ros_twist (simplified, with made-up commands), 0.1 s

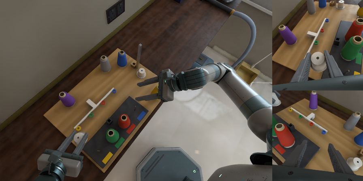R 561 -125 139, 57 45 -69, 61 -79 -1, 64. L 602 193 129, 40 -59 -70, -83 -55 0, 38. Base. Camera 408 118 791, 24 -33 -91, -72 -69 6

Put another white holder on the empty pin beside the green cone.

right_twist: {linear: {x: 0.112, y: -0.194, z: -0.043}, angular: {x: -0.03, y: 0.02, z: -0.77}}
right_gripper: {position: 0.064}
left_twist: {linear: {x: -0.157, y: -0.033, z: 0.038}, angular: {x: -0.01, y: 0.03, z: -0.37}}
left_gripper: {position: 0.029}
cmd_vel: {linear: {x: 0.000, y: 0.000}, angular: {z: 0.00}}
